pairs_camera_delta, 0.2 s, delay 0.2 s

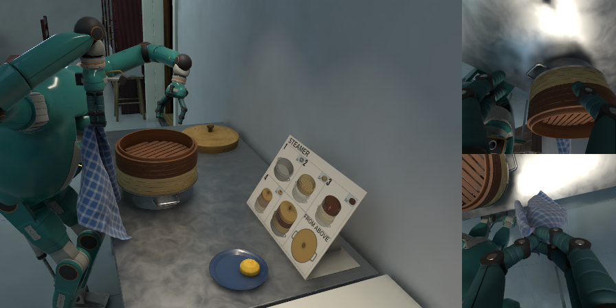R -359 -89 1039, -5 90 42, 21 42 -88, 0, tips 0 -8 144, 12 3 146, -12 1 146. L -257 -153 1604, -25 96 10, 86 26 -45, 92, tips 0 55 146, 12 -54 147, -12 -54 147. Base. Camera 764, 6 -91 -42

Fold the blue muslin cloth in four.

R: position x=-55 y=-33 z=+61 rotation rx=-0.3 ry=+12.0 rz=+6.0 thumb thumb_x=+0 thumb_y=+24 thumb_z=-14 index index_x=+0 index_y=-20 index_z=-12 middle middle_x=+0 middle_y=-18 middle_z=-11 | L: position x=+0 y=+0 z=+0 grip=+1 thumb thumb_x=+0 thumb_y=+0 thumb_z=+0 index index_x=+0 index_y=+0 index_z=+0 middle middle_x=+0 middle_y=+0 middle_z=+0 | base forward=+0 left=+0 turn_left=+0.0
